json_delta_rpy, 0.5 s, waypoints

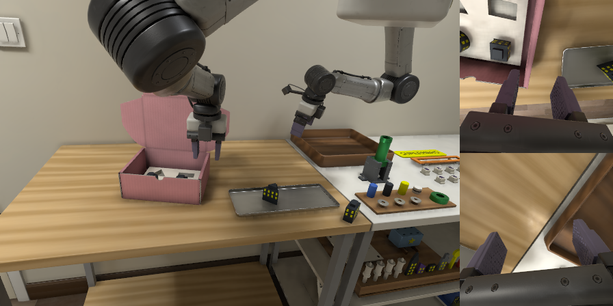R 200 -157 947, 21 -17 -96, -2 -99 17, 94. L 334 215 938, 4 -8 -100, -87 -49 0, 46. Base. Camera -59 746 1239, 47 -78 -41, -84 -54 5

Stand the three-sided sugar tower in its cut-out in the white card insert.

{"right": {"position": {"x": 0.5, "y": 0.1, "z": 0.2}}, "left": {"position": {"x": -163.3, "y": -65.6, "z": -28.8}, "rotation": {"roll": -2.3, "pitch": -1.3, "yaw": 0.3}, "grip": 0.55}, "base": {"forward": -0.1, "left": 0.0, "turn_left": 0.0}}
